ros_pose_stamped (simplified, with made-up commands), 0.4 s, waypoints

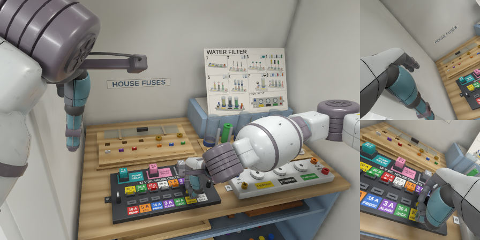R 608 46 34, 2 9 -100, 95 -30 -1, 0, tips 23 46 133, 29 66 135, 9 56 79. L 574 359 410, 25 9 -96, -97 9 -24, 119, tips 22 14 152, 30 -130 154, 6 -130 154. Base. Camera 132 362 650, 75 -41 -52, -44 -90 7
right_pose: {position: {x: 0.6085, y: 0.0459, z: 0.0338}, orientation: {x: -0.805, y: -0.591, z: -0.034, w: 0.029}}
right_gripper: {position: 0.0000}
right_thumb: {thumb_x: 0.0232, thumb_y: 0.0460, thumb_z: 0.1328}
right_index: {index_x: 0.0289, index_y: 0.0661, index_z: 0.1353}
right_middle: {middle_x: 0.0090, middle_y: 0.0560, middle_z: 0.0791}
left_pose: {position: {x: 0.5738, y: 0.3593, z: 0.4097}, orientation: {x: -0.672, y: 0.729, z: -0.052, w: 0.123}}
left_gripper: {position: 0.1190}
left_thumb: {thumb_x: 0.0215, thumb_y: 0.0137, thumb_z: 0.1519}
left_index: {index_x: 0.0299, index_y: -0.1297, index_z: 0.1536}
left_middle: {middle_x: 0.0058, middle_y: -0.1302, middle_z: 0.1545}
base: {forward: 0.0000, left: 0.0000, turn_left: 0.000}

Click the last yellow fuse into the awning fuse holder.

right_pose: {position: {x: 0.6084, y: 0.0467, z: 0.0378}, orientation: {x: -0.805, y: -0.591, z: -0.031, w: 0.029}}
right_thumb: {thumb_x: 0.0235, thumb_y: 0.0421, thumb_z: 0.1328}
right_index: {index_x: 0.0292, index_y: 0.0708, index_z: 0.1351}
right_middle: {middle_x: 0.0090, middle_y: 0.0560, middle_z: 0.0790}
left_pose: {position: {x: 0.5745, y: 0.3595, z: 0.4099}, orientation: {x: -0.672, y: 0.729, z: -0.051, w: 0.123}}
